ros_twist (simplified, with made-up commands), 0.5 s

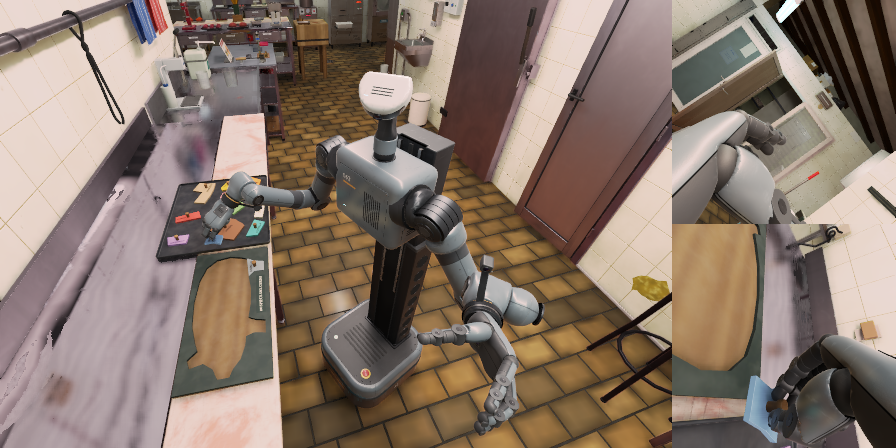R 500 -373 103, 29 -43 -86, 88 48 6, 7, tips 17 35 123, 25 59 124, 6 57 124, -14 42 56. L 396 504 436, 97 -18 17, -16 -98 -12, 96, tips 17 13 122, 29 -106 123, 6 -107 125, -18 -107 121. Base. Camera 638 558 874, -45 -60 -66, -80 60 -1

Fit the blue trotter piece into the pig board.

right_twist: {linear: {x: 0.020, y: 0.239, z: 0.000}, angular: {x: 0.00, y: 0.01, z: 0.07}}
right_gripper: {position: 0.000}
right_thumb: {thumb_x: 0.000, thumb_y: 0.000, thumb_z: 0.000}
right_index: {index_x: 0.000, index_y: 0.000, index_z: 0.000}
right_middle: {middle_x: 0.000, middle_y: 0.000, middle_z: 0.000}
right_ring: {ring_x: 0.000, ring_y: 0.000, ring_z: 0.000}
left_twist: {linear: {x: 0.000, y: 0.000, z: 0.000}, angular: {x: 0.00, y: 0.00, z: 0.00}}
left_gripper: {position: 0.096}
left_thumb: {thumb_x: 0.000, thumb_y: 0.000, thumb_z: 0.000}
left_index: {index_x: 0.000, index_y: 0.000, index_z: 0.000}
left_middle: {middle_x: 0.000, middle_y: 0.000, middle_z: 0.000}
left_ring: {ring_x: 0.000, ring_y: 0.000, ring_z: 0.000}
cmd_vel: {linear: {x: 0.000, y: 0.000}, angular: {z: 0.000}}
